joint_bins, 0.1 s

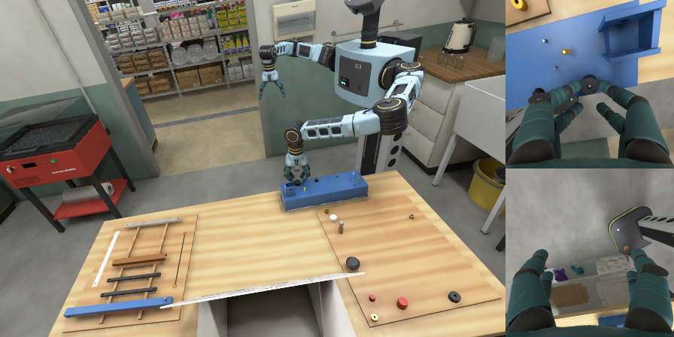R joints 114 87 -100 126 -81 100 69, 362 -341 239, 0 0 -100, -87 50 0, 112, tips 19 -66 131, 19 66 131, -19 66 131, -19 -66 131. L joints 86 38 -100 86 -92 77 19, 522 181 80, 0 0 -100, 87 -49 0, 21, tips 19 19 131, 19 -19 131, -19 -18 131, -19 18 131. Torso joints 723. Base. Camera 925 904 770, -23 -77 -60, -91 39 -14

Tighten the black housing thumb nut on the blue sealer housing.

128 128 128 128 128 128 128 255 128 128 128 128 128 128 128 128 128 128 128 128 130 131 125 131 129 126 84 9 128 126 127 128 132 126 128 132 126 128 124 126 128 128 128 128
